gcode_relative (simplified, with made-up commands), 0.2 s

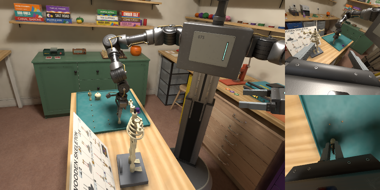R 363 -446 76, 8 -8 -99, -69 -73 0, 15. L 526 183 467, -13 -95 -28, -99 13 0, 110. Base. Camera 1179 77 726, -81 -36 -45, -44 89 8

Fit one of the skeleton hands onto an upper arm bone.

T1 G91 G1 X0.0 Y-0.1 Z0.9 A0.0 B0.0 C0.0 S21.7
